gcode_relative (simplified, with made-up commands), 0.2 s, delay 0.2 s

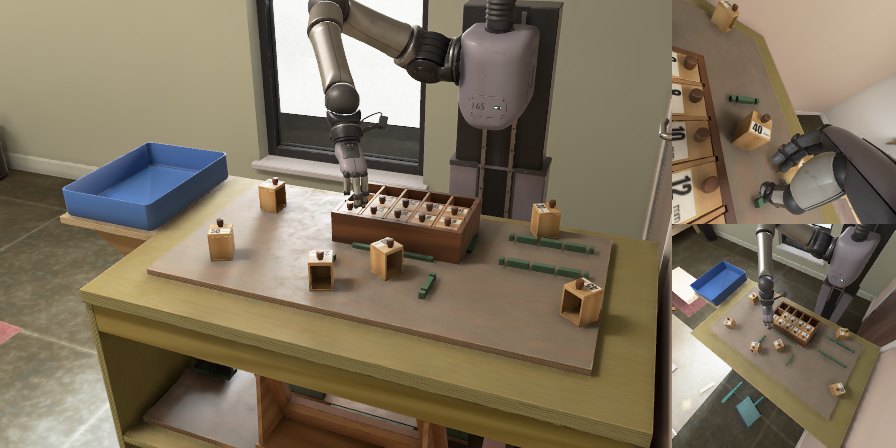R 519 -169 138, -1 1 -100, 86 52 0, 21, tips 13 23 104, 19 56 105, 5 56 105, -8 34 55. Base. Camera 1660 297 721, -81 -37 -46, -40 92 -3

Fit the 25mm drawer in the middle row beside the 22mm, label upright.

G91 G1 X43.7 Y-5.5 Z-2.2 A-0.1 B-0.2 C-0.2 S20.8
